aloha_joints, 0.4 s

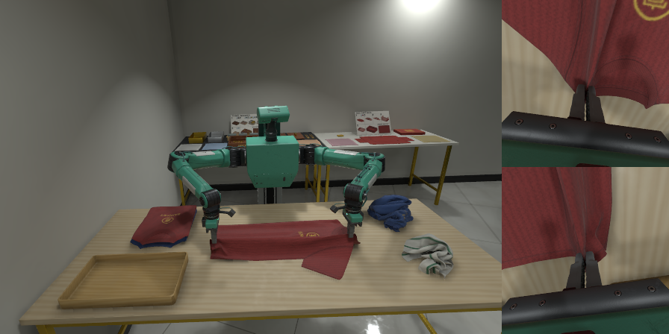R joints 107 44 -114 84 -77 79 -54, 670 -317 75, 1 0 -100, 100 0 1, 4. L joints 98 45 -99 85 95 -87 -50, 669 300 74, 1 1 -100, -100 0 -1, 4. Torso joints 507. Base. Camera 1690 -150 797, -94 1 -35, 2 100 -3
[1.704, 0.784, -1.729, 1.485, 1.657, -1.510, -0.877, 0.03, 1.872, 0.777, -1.993, 1.475, -1.341, 1.374, -0.938, 0.03, 0.507, 0.000, 0.000, 0.000]

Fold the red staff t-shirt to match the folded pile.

[1.781, 0.870, -1.699, 1.648, 1.696, -1.592, -0.796, 0.04, 1.988, 0.861, -1.997, 1.635, -1.313, 1.445, -0.868, 0.00, 0.508, 0.000, 0.000, 0.000]
